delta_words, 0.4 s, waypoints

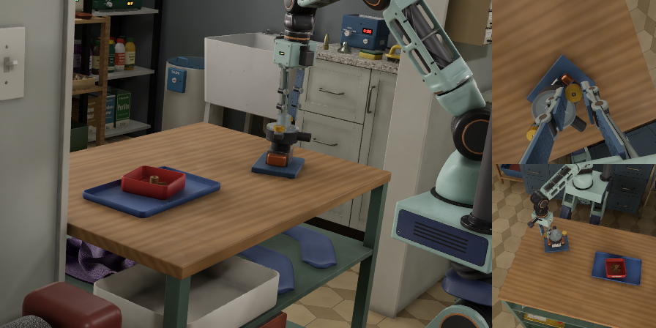R 152 455 2026, 0 100 0, 73 0 68, 27. Base. Camera 1469, 3 28 96, 100 -10 0

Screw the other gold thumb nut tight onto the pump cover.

R down 1 ccw 10 open 7 B500500500
